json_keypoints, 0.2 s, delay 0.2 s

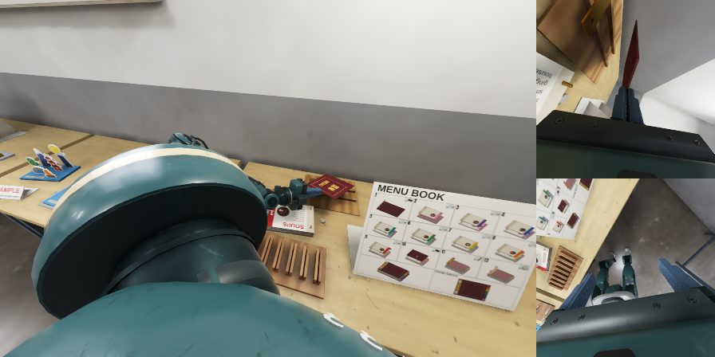R 375 -182 457, 0 0 -100, 0 -100 0, 110. L 496 399 114, 97 -18 -18, 20 12 97, 2. Base. Head 59 40. Camera 73 73 601, 40 65 -64, 86 -52 0
{"right": {"points": [374.7, -181.8, 577.3, 374.7, -116.7, 457.4, 374.7, -246.7, 457.3]}, "left": {"points": [380.2, 420.2, 135.6, 498.6, 400.4, 125.1, 494.3, 397.9, 103.9]}, "base": [0.0, 0.0, 0.000], "head": [1.026, 0.700]}

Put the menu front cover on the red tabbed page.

{"right": {"points": [374.6, -181.8, 577.5, 374.6, -116.7, 457.5, 374.6, -246.7, 457.5]}, "left": {"points": [326.5, 494.2, 127.4, 429.2, 431.9, 120.1, 425.5, 431.1, 100.5]}, "head": [1.024, 0.700]}
